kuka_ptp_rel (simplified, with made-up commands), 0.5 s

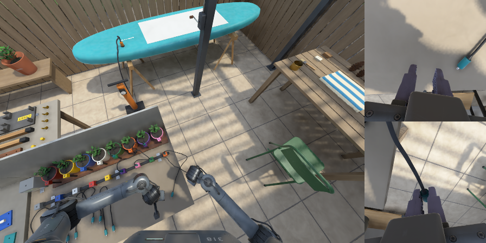R joints -13 14 -41 100 -16 -92 5, 205 -93 63, -11 -16 -98, 80 -60 0, 13. L joints 6 39 -69 108 -67 -57 139, 97 147 64, -19 -1 -98, 8 -100 0, 30. Torso joints 623. Base. Head 0 66. Camera 220 0 954, 41 0 -91, 0 -100 0

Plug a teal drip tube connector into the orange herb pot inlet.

R: PTP_REL {A1 2.88, A2 -2.01, A3 -5.16, A4 -2.66, A5 1.01, A6 -0.57, A7 2.52}
R: GRIP(0.4)
L: PTP_REL {A1 0.02, A2 -0.13, A3 -0.01, A4 -0.07, A5 -0.03, A6 -0.03, A7 0.02}
SET_base({forward 6.6, left -30.7, turn_left -1.23})
